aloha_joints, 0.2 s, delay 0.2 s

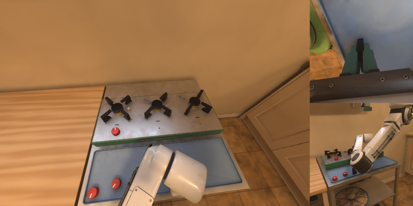R joints 64 -52 -74 134 -52 -105 -122, 532 142 825, 0 0 -100, 97 24 0, 13. Torso joints 416. Base. Head 10 54. Camera 514 208 1328, 58 10 -81, 17 -98 0
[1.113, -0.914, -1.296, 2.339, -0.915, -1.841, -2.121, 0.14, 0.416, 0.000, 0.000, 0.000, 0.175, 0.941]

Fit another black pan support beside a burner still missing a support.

[1.402, -0.981, -1.531, 2.280, -1.082, -1.913, -2.183, 0.00, 0.417, 0.000, 0.000, 0.000, 0.175, 0.941]
